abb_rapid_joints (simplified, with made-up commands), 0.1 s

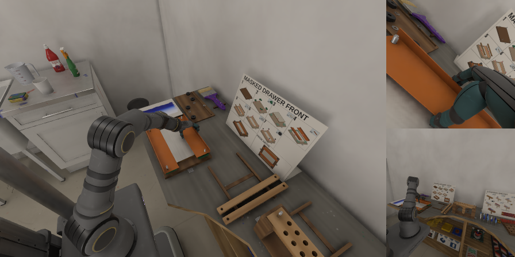R joints -30 32 19 101 -80 38 107, 490 317 50, 15 4 -99, 99 0 16, 69, tips 12 0 105, 18 85 105, 3 79 105. Torso joints 512. Base. Camera 262 -261 703, 28 65 -71, 89 -44 -5
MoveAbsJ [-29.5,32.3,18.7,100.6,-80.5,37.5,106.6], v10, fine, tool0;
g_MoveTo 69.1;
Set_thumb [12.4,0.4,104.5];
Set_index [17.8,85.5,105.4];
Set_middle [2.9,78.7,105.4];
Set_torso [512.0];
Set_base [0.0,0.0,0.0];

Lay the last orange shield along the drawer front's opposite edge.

MoveAbsJ [-25.9,34.3,21.6,97.1,-71.8,37.2,96.8], v150, fine, tool0;
g_MoveTo 53.9;
Set_thumb [13.4,16.5,104.7];
Set_index [17.8,81.5,106.4];
Set_middle [3.0,75.5,105.4];
Set_base [0.0,-0.1,0.0];
